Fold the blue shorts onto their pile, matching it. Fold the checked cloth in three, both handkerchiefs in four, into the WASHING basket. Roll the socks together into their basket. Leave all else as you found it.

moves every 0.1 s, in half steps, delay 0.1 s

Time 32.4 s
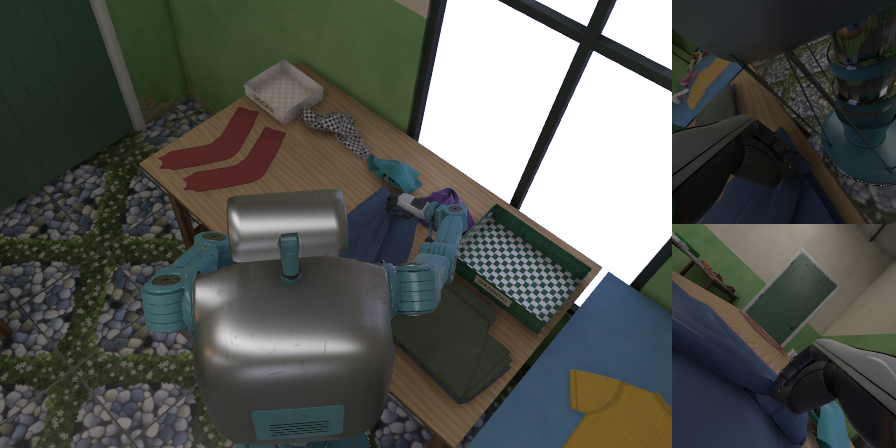C555 R552876531457584533433446551000t516544622i520557625m505558624e567816448 L506877440482597516428476566000t517456623i522443625m504448623e430811451

hold
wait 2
R499494503499502498500 L497488503e494506496
R496486506498502496500 L493474508499500498500e484510494
R492478506495502494500 L487462510496500495500e477502502
R491472509492502493500 L485454516495500494500
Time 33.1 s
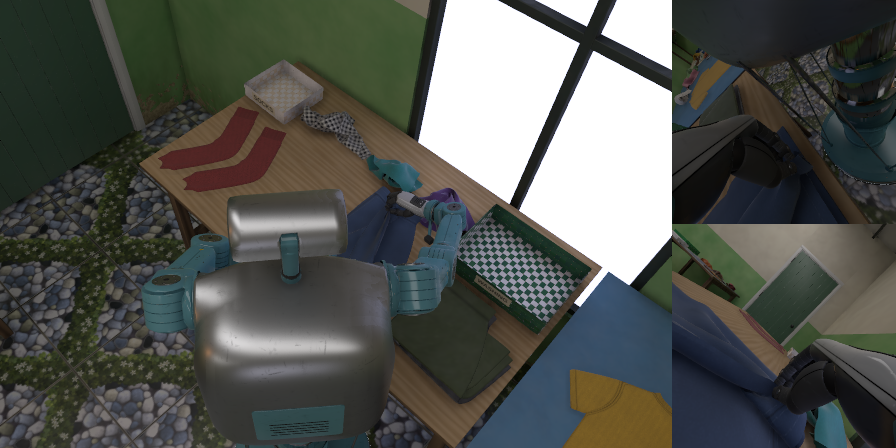C555 R551874531460586531432449553000t516544622i520557625m505558624e567819445 L504872441484598515428478566000t517456623i522443625m504448623e426812451

R489470509491502491500 L482446519495500494500
R490468511492504488500 L480444523493500494500
R488468512492504488500 L476444524493500494500
R488470512491502491500 L476446524493500494500
R486472513491502491500 L474448525494500496500
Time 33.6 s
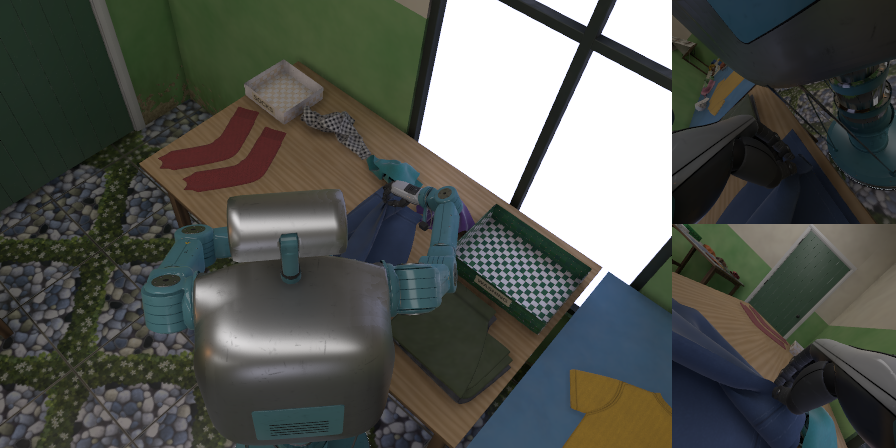C555 R549866534469591526429459558000t516544622i520557625m505558624e568821442 L500859447489599510427485567000t517456623i522443625m504448623e419808454

R484474514491502491500 L473452528496500495500
R485476516493504490500 L473454528495500494500
R485478516493504490500 L471456529496500495500
R484480514491502491500 L470458531497500497500
R484480514492502493500 L469460532497500497500
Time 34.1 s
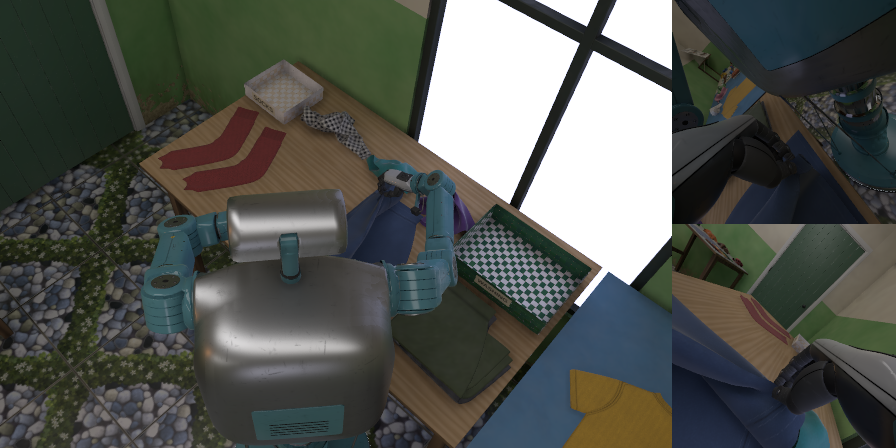C555 R545860537478596519428471563000t516544622i520557625m505558624e568819445 L492846454494600506426492567000t517456623i522443625m504448623e411802457

R483480516492504493500 L467462533497500497500
R482482517494504492500 L465462534497500497500
R482484519494502492500 L464464536497500497500
R482484519492502493500 L460466538497500497500
R481486520492504493500 L460466538
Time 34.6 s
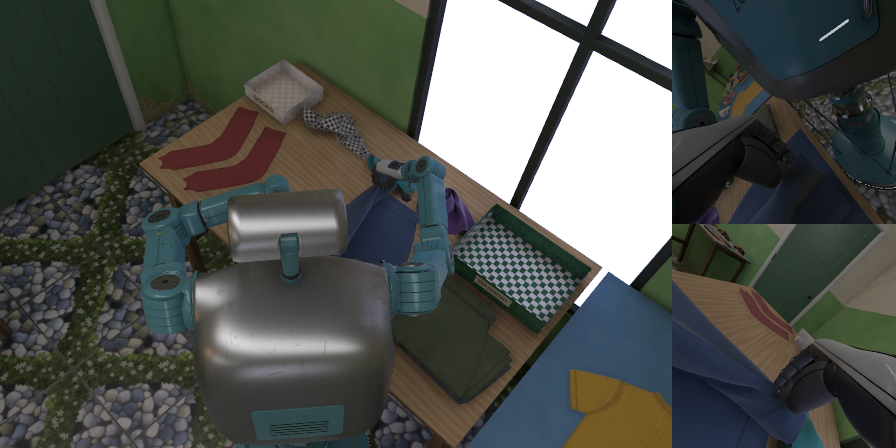C555 R541855542486598512428481567000t516543622i520557625m505558624e565814452 L482835464498600503426497568000t517456623i522443625m504448623e402796458

R480488518494504492500 L458468539497500499500
R480488518494504492500 L460472538497500497500
R482490517494504492500 L462476537
R486494513495502494500 L470482529499500498500
R489496509 L477488522
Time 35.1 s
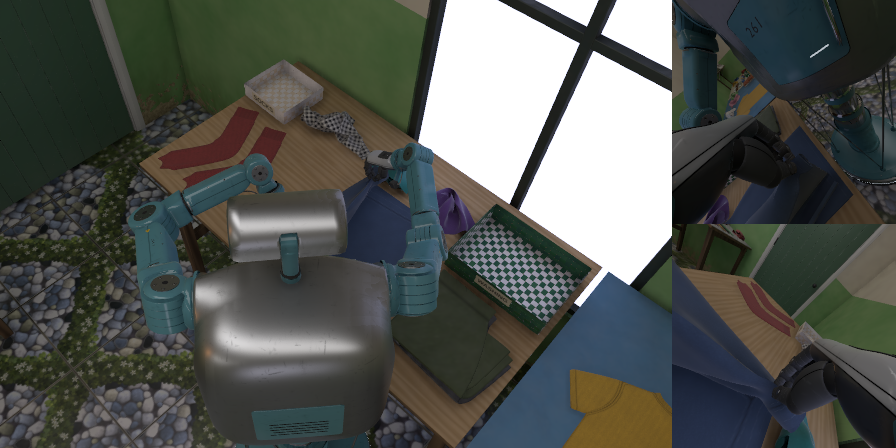C555 R536853546493599507429490570000t516543622i520557625m505558624e561810457 L473829473500600501426499568000t517456623i522442625m504448623e397793458

R494496507499500498500 L488492512
hold
hold
hold
hold
